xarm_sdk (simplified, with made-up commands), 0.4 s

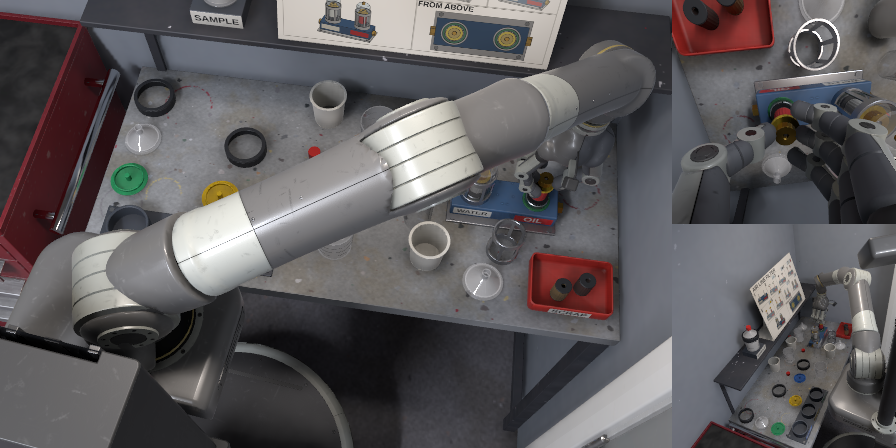R 503 -518 126, 1 6 -100, 6 100 6, 20, tips 0 -21 175, 30 15 176, 0 23 178, -30 16 176. Base. Camera -183 -330 1199, 43 12 -90, 24 -97 -1
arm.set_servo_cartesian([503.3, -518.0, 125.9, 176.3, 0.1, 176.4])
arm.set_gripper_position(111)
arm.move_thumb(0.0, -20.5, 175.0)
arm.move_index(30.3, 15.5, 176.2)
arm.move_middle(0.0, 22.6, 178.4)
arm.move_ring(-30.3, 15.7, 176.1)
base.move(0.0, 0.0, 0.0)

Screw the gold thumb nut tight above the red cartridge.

arm.set_servo_cartesian([500.8, -517.4, 126.4, 176.4, 0.2, 128.0])
arm.set_gripper_position(29)
arm.move_thumb(0.0, -14.0, 172.4)
arm.move_middle(0.0, 13.3, 175.7)
base.move(0.1, 0.0, 0.0)
